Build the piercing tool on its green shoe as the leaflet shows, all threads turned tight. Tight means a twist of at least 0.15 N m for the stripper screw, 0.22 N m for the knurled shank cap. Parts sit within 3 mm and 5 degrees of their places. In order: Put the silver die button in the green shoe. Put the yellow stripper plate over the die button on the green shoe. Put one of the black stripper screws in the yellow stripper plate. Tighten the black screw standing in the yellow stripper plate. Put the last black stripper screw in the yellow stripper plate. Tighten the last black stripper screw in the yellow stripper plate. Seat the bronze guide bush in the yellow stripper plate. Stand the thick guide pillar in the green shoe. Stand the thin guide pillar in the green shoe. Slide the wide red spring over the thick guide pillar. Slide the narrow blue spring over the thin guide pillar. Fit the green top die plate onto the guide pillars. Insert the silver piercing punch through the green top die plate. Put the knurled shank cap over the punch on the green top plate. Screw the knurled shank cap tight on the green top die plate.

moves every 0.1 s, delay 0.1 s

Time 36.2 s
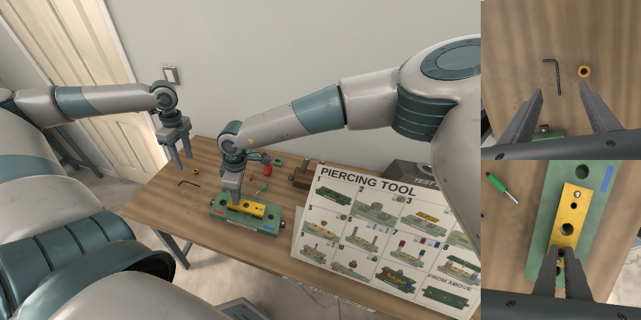C541 R495626331500600500469500405012e564520299 L444612367500600500533500594060e368542329 E531541

R500500499501571500500
R500500499501570500500e488489497
R500500499501568500500e491493498
R500500499501567500500e496499500
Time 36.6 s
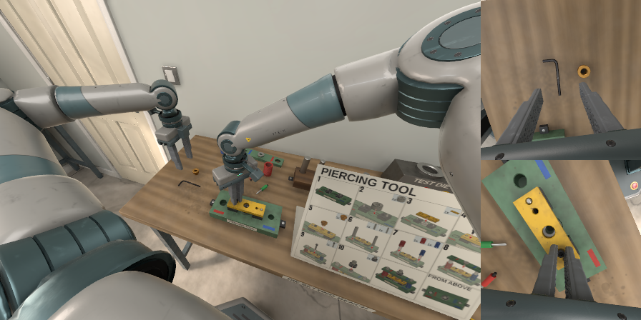C541 R495626330500600500410500456012e560514297 L444612367500600500533500594060e368542329 E531541

R500500499501566500500e496500500
R500500499500566500500e497501501
R500500499500567500500e500504502
R500500499500567500500e498502501
